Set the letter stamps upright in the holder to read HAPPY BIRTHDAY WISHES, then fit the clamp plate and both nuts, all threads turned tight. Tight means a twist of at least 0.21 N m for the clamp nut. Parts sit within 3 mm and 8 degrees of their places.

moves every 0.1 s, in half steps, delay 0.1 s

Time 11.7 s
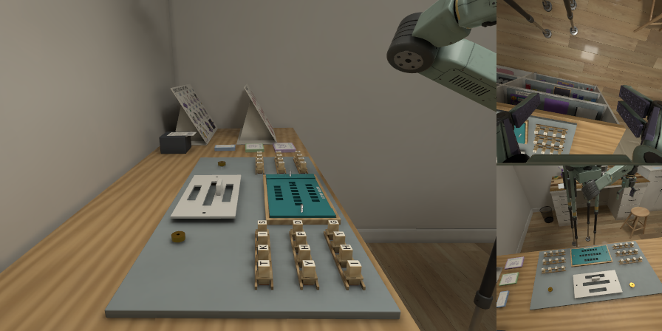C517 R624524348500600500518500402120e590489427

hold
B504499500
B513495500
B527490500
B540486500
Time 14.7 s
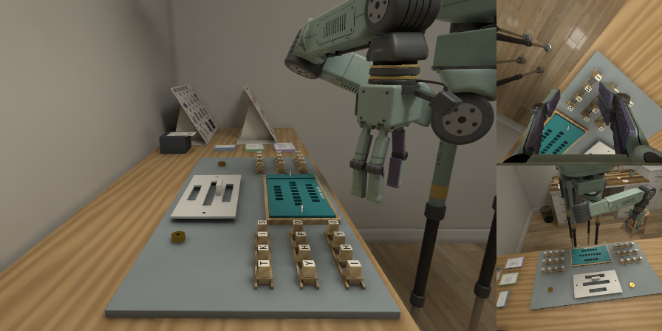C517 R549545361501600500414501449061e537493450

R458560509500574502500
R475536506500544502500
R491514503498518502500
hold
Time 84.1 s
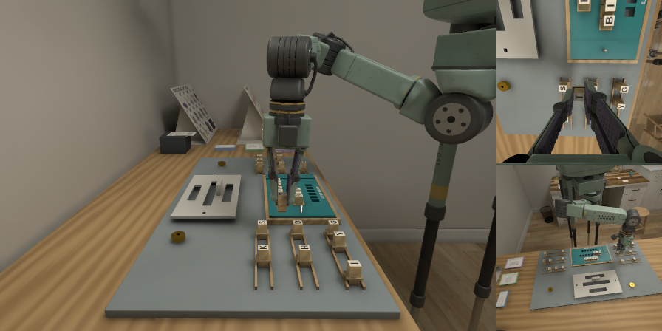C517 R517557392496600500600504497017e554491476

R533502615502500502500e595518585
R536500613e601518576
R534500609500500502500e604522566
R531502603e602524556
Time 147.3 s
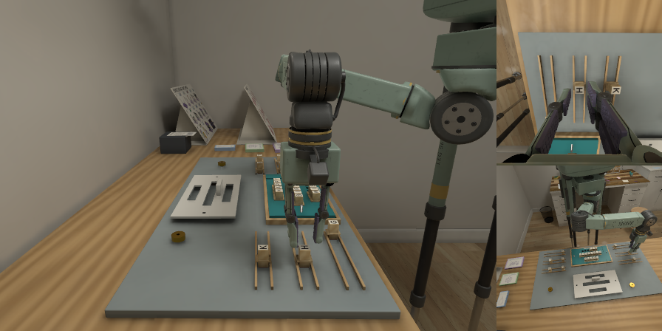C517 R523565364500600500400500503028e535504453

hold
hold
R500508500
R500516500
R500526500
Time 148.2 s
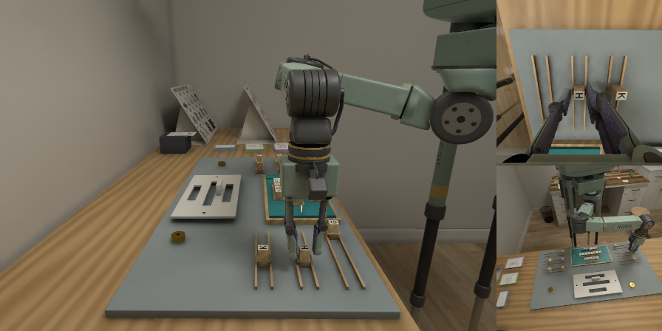C517 R523571364500600500400500503028e534507454

hold
R500500500500500500486
hold
hold
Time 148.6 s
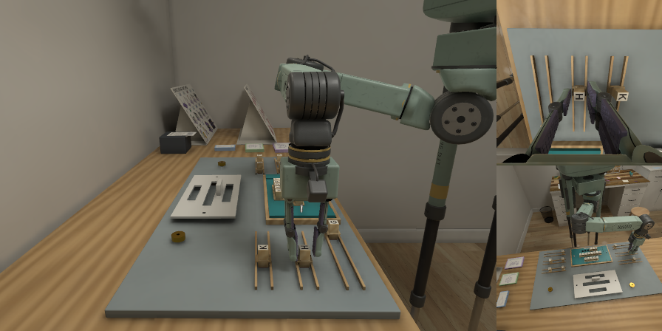C517 R523571364500600500400500503027e534507454

hold
hold
R500500500500500500495
hold
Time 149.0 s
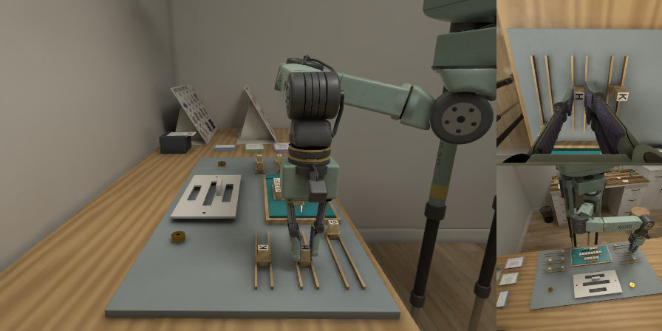C517 R523571364500600500400500503017e534507454

hold
R500488500
R500474502
R501452508
R503438519
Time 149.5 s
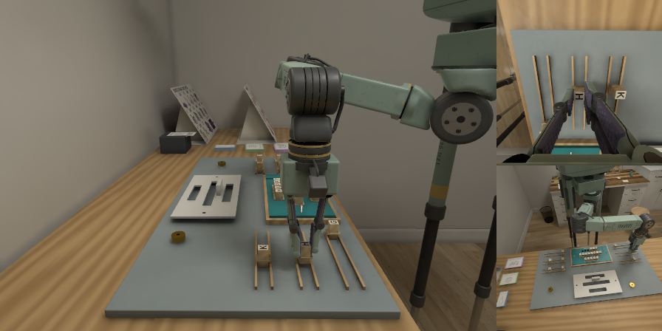C517 R523569364500600500400500503017e534506454

R510442546
R518462574
R521482595500500498500e548508587
R524494601501500496500
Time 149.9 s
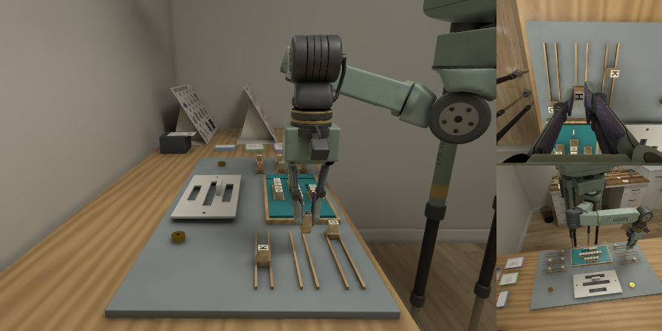C517 R525558373499600500400499503017e540501462

R525500606
R525502604501500496500
R523502603501500496500
R523502605501500496500
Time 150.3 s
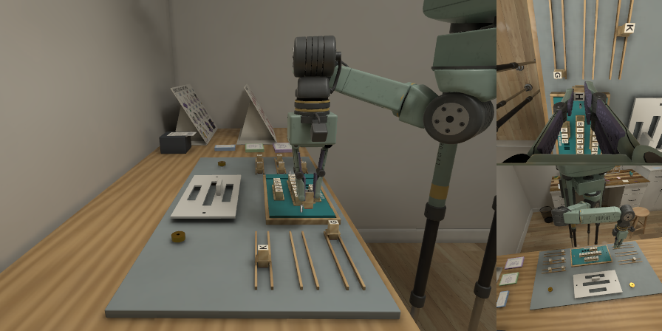C517 R530557395501600499400501503017e553505482

R525502606501500496500
R523500603503500496500
R523500603503498496500e598504555
R523502605e611490549
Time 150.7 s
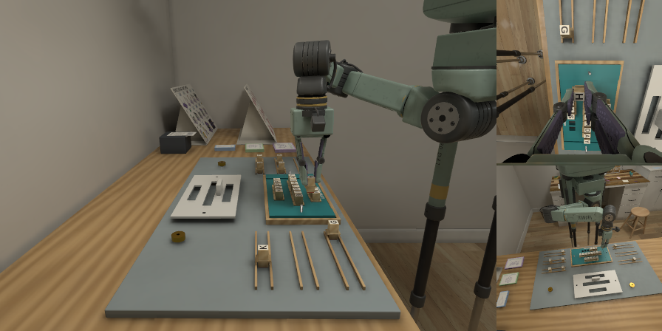C517 R535557416503600499400503503017e572510497

R522502597500500498500e605496540
R520506585
R513524557
R506542527
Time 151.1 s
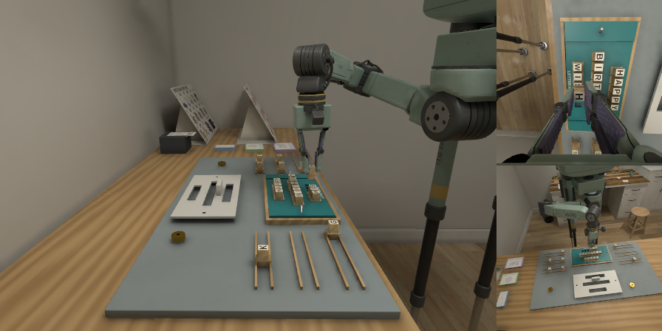C517 R539558436504600499400504502017e593510506

R501544508
R500532500
hold
R500504500
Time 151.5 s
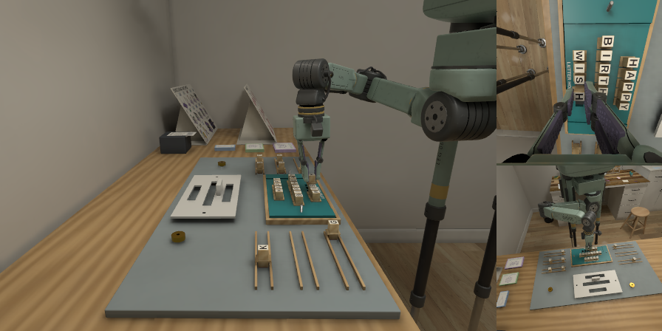C517 R540566440505600500400505502017e597515508

hold
hold
R500502500
R500504500
R500508500
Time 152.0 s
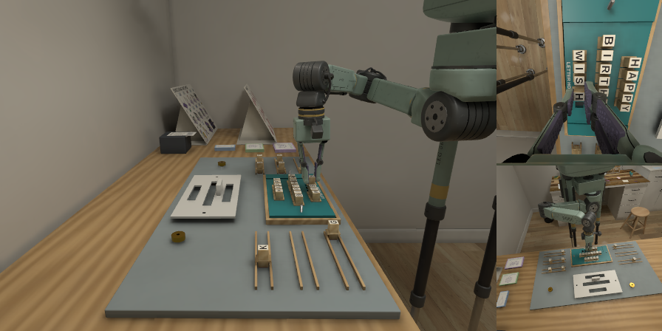C517 R540567440504600500400504503017e597515508

R500510500
R500510500
R500510500
R500510500
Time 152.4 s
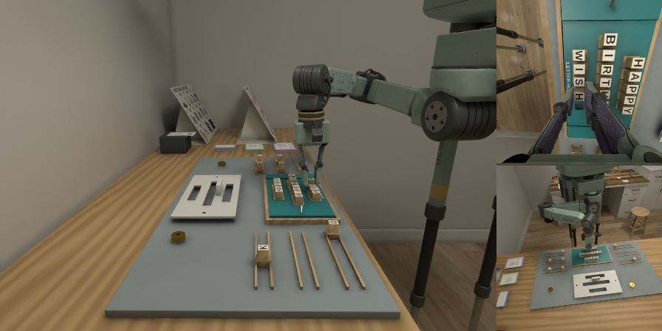C517 R540569440504600500400504503017e597516508

R500510500
R500510500
R500508500
R500506500
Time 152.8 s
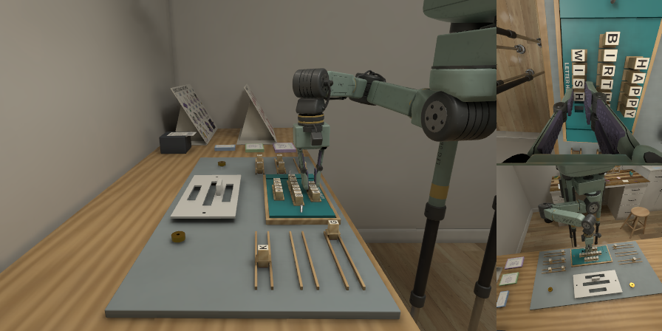C517 R540571440504600500400504503017e597517508

hold
hold
R500500500
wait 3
R500500500500500500511
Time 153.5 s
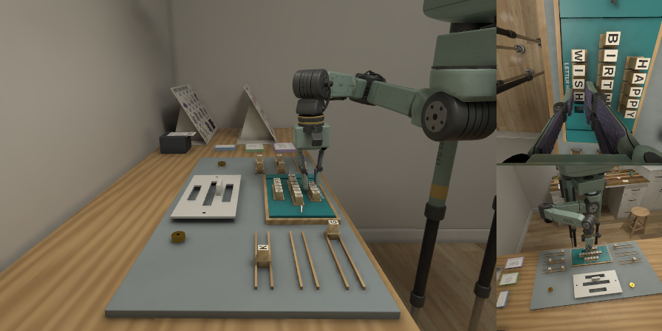C517 R540571440504600500400504503017e597518508

hold
hold
hold
R500496500
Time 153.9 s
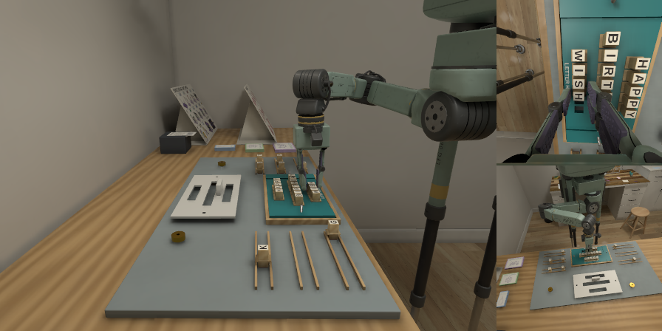C517 R540571440504600500400504503028e597518508

R500488502
R500478510
R501470529
R504470551
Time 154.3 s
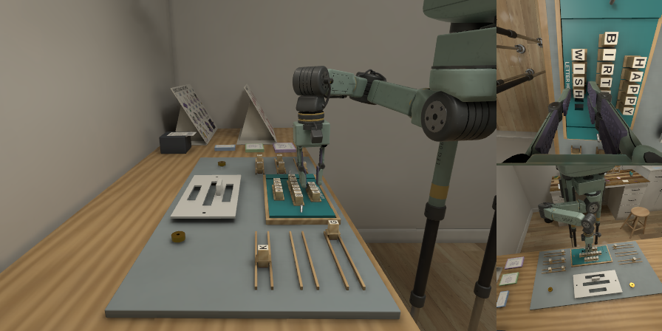C517 R540568441504600500400504502028e598517508

R505480576500500502500e574476506
R507494592e586476504
R507500601501500504500
R505502600501500504500
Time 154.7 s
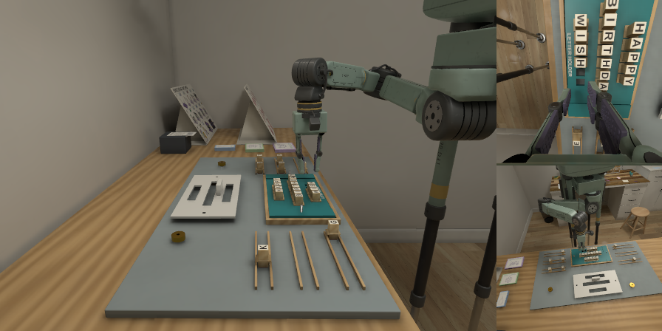C517 R541564455503600499400503503028e611513509

R505500600501500504500
R508500599
R508502595502500502500
R507504580
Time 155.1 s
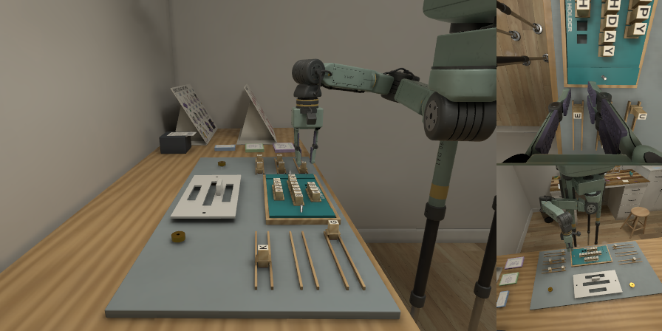C517 R543564476501600499400501502028e625517509

R503506553
R501504529
hold
hold
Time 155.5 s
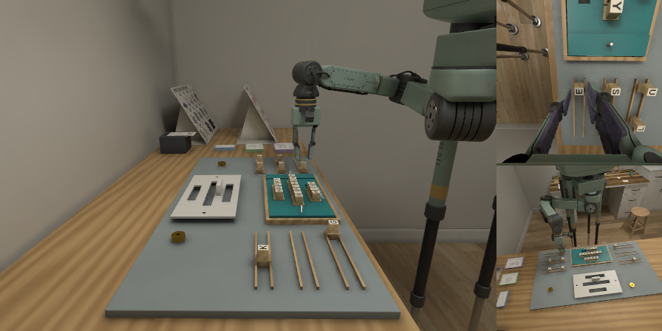C517 R544565488500600500400500502028e631519509

hold
R498508500
R498516500
R500526498
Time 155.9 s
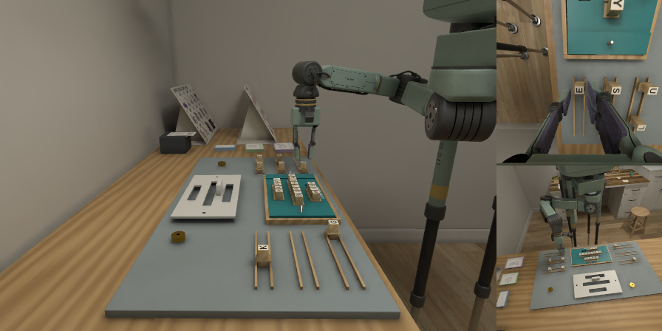C517 R544566489500600500400500503028e631519509

R500532498
R500524500
R500510502
hold
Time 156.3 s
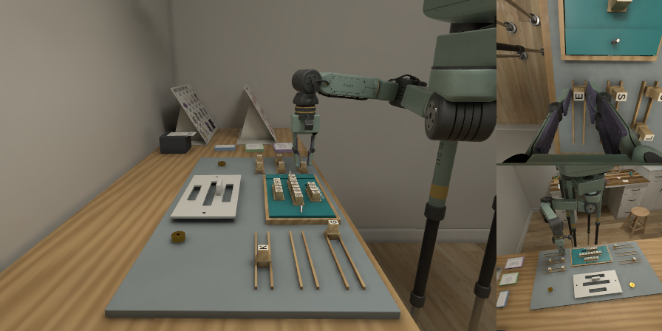C517 R544571488500600500400500502028e631522509

hold
R500500500500502500486
hold
R500500500500500500500
hold
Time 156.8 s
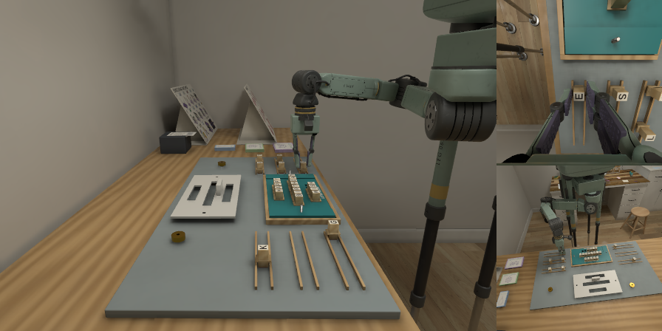C517 R544571488500600500400500503021e631522509

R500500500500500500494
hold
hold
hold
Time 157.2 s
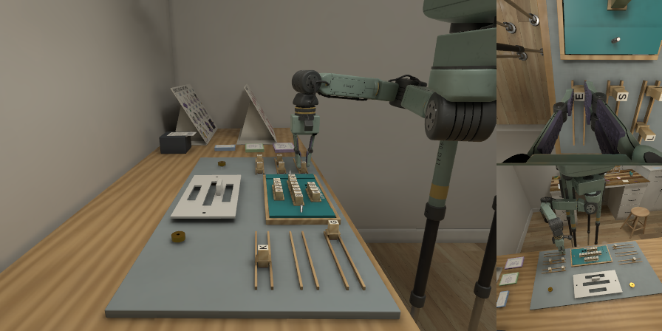C517 R544571488500600500400500503017e631522509

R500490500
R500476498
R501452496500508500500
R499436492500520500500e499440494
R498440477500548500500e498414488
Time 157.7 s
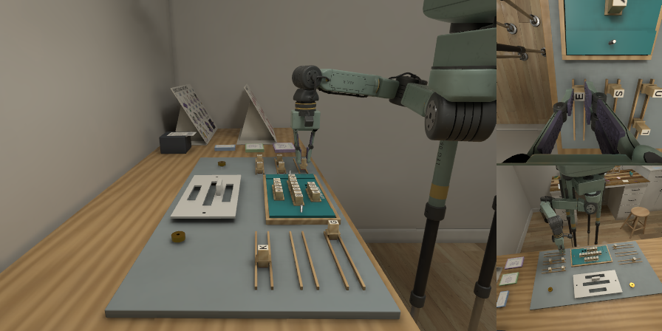C517 R544567488500600500400500505018e631519509

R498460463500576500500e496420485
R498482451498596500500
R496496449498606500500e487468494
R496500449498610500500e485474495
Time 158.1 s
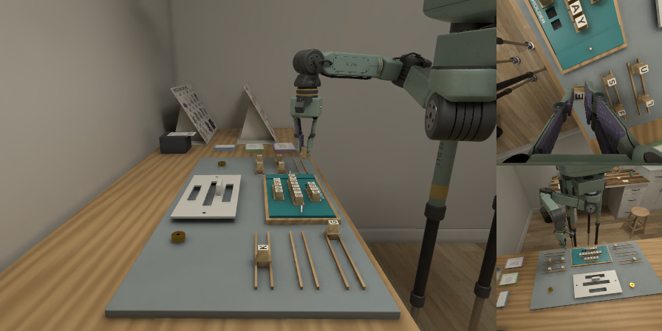C517 R543557481500600500414500551018e630504506

R496500449498608500500e485464491
R499500447498610500500e486462489
R498500449498608500500e482490499
R497500447498612502500e480496501
